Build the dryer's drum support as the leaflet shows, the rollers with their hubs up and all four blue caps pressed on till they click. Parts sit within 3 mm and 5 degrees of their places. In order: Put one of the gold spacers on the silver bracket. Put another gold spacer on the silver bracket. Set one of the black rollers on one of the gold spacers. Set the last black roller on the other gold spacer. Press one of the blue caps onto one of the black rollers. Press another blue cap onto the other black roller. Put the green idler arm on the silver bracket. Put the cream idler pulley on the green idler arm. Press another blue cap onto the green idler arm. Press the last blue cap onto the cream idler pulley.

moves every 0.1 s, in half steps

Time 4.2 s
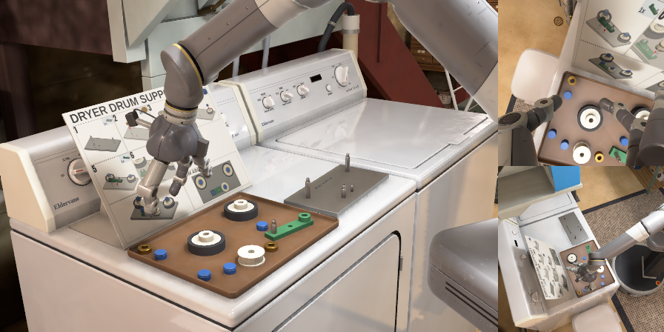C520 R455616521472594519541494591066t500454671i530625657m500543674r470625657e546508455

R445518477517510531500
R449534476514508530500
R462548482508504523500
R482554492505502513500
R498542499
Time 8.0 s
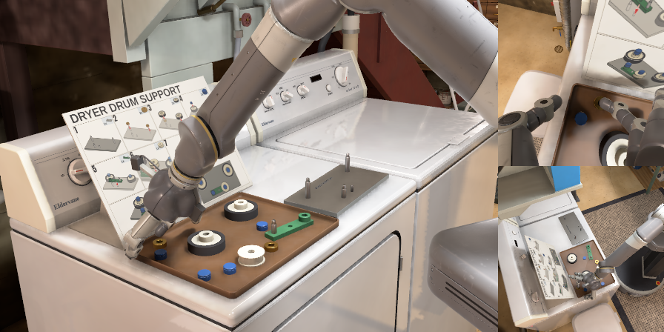C520 R448636517452583529547497588066t500454671i530625657m500544674r470625657e542512459

R508496516501504498500t500509490m500488486
R509494519500506496500t500512487m500489488
R508496516500506496500m500490493
R506496516499504497500t500506494m500492498
R509496519499504497500
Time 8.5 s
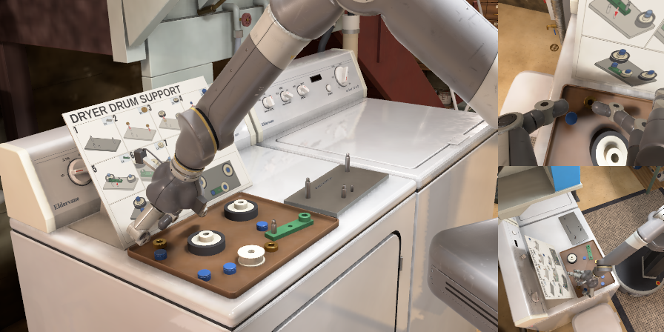C520 R451634522456584531551496586035t500469656i530625657m500527660r470625657e542512457

R509494521501506498500t500502500
R507494518502506496500t500504502
R507496518500504496500t500501501i500498502m500493497r500498502
R507496518499504497500t500503501i500500499m500499500r500500499
R506498511m500501500
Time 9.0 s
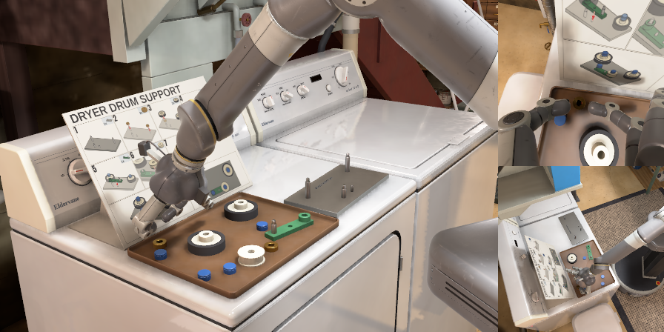C520 R453632527460586532555494583028t500471658i530623659m500522659r470623659e541512457

hold
Ri500503497r500503497
Ri500503497r500503497
R501504503i500503497r500503497
R499516502500496500500
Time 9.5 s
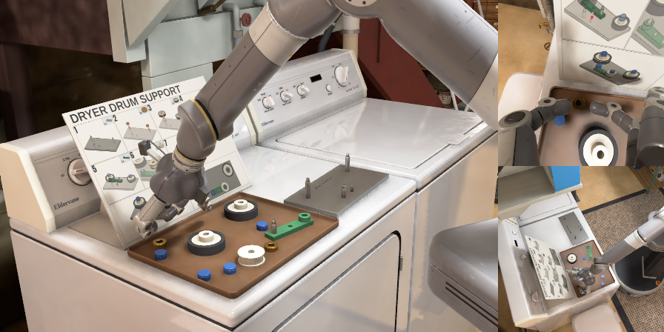C520 R453633527459585532555494583029t500472658i530619662m500525660r470619662e541512456

R497528501497492501500i500503497r500503497
R497534501497494501500i500503497r500503497
R500534500499496502500i500503497r500503497
R499530497i500504497r500504497
R502526501
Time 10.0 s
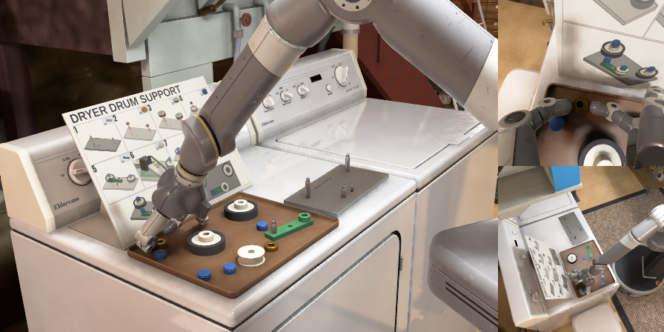C520 R452641527458585530551495586029t500472658i530617663m500525660r470617663e540515463

R500516500
R503510499i500505496r500504496
Ri500505496r500504496
Rr500505496
R502506501497500501500t500505500m500496501r500506495
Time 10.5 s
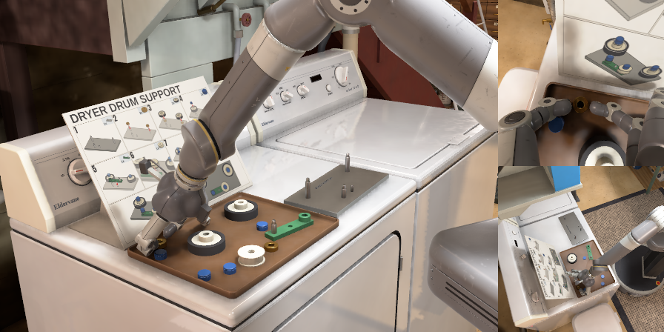C520 R452642527458585530551494586029t500472658i530623659m500525660r470622659e539516463

Rr500504496
Rt500505500m500495500
Rt500504500m500494500
R500502500m500494500
Rt500499499m500498499
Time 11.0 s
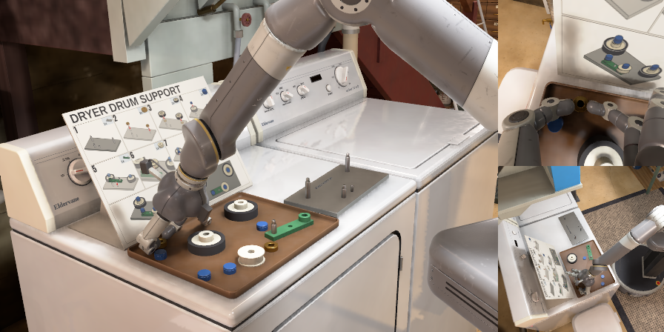C520 R453642527458586530551495586019t500477659i530623659m500520662r470622659e539516464

Rt500502497i500499500m500494495r500499500
Rt500505496i500495504m500490493r500495504
Ri500492506m500489494r500492507
Rt500508497i500493505m500489495r500490508
R497500497i500496503r500490508
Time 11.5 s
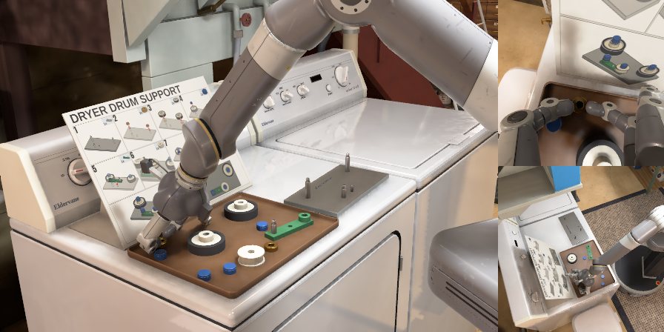C520 R453642528458586531551494586018t500476658i530610669m500518659r470620661e539516463

R499482497497502501500i500499501
R506460502497506501500m500489495r500490507
R533448520499516502500t500506497m500490496r500494504
R560448538499524502500i500499500m500491497
R577460550499528502500t500505497m500493497r500495503
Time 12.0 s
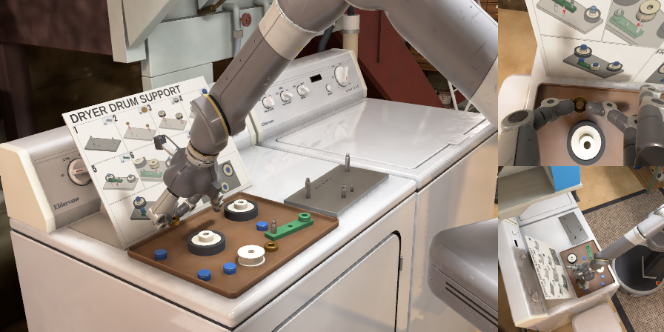C520 R462630533462585535562496578018t500477658i530607671m500518660r470608670e543510458

R583472555500528500500t500506497m500492496
R587482556500526500500i500495503m500490495
R589486557500524500500t500507496i500494504m500489494r500497502
R590490560498524499500i500494503m500490495r500497501
R588492559498524499500t500506497i500497501m500491496r500498501
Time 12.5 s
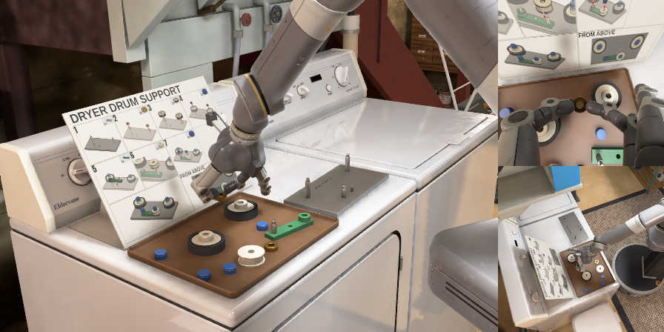C520 R486625549470586542579497561018t500477658i530601674m500518660r470602674e551504458

R589492557501526498500m500490495
R589490557501526498500t500504498i500497501m500494497r500497501
R590490555500524500500t500505497i500495502m500493496r500497501
R589492557500524500500t500506497m500491496
R589496557500524500500t500503498i500496502m500495497r500496502
